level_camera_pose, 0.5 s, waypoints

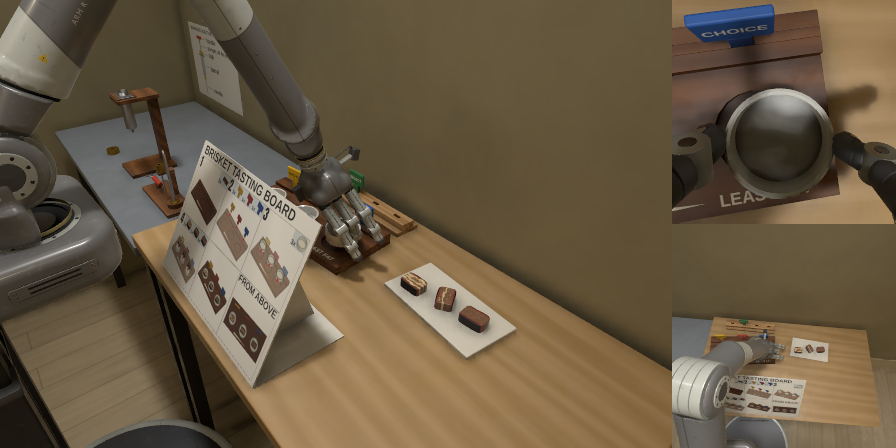R 6 569 873, 31 94 15, 52 -4 -85, 74, tips 0 -53 176, 30 95 177, 0 45 178, -30 95 176. Base. Camera 651, -1 54 84, 100 1 0
R501642468531594515552496415074t500500500i500500500m500500500r500500500 B500500500

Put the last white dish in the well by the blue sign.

R499646472531594515553496415060t500508499m500487498
